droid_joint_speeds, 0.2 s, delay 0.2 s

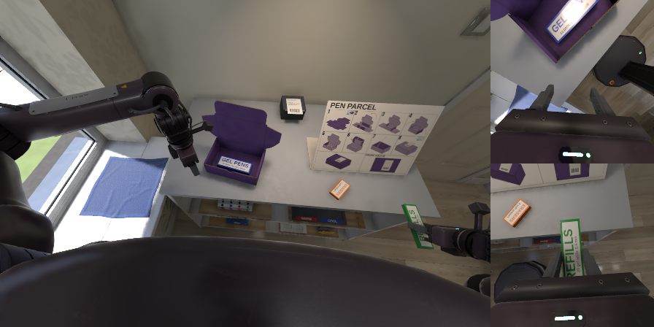R joints 51 117 -103 112 -11 3 84, 287 -552 892, 47 -1 -88, -2 -100 0, 39. L joints 84 52 -94 110 -84 -6 88, 431 214 953, 0 0 -100, -87 -50 0, 71. Torso joints 791. Base. Camera 123 5 1487, 52 4 -86, 8 -100 0

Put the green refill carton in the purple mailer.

[0.01, 0.02, -0.04, 0.01, 0.07, 0.01, -0.02, 0.67, 0.00, 0.00, 0.00, 0.00, 0.00, 0.00, 0.00, 0.35, 0.000, 0.065, 0.109, -0.16]
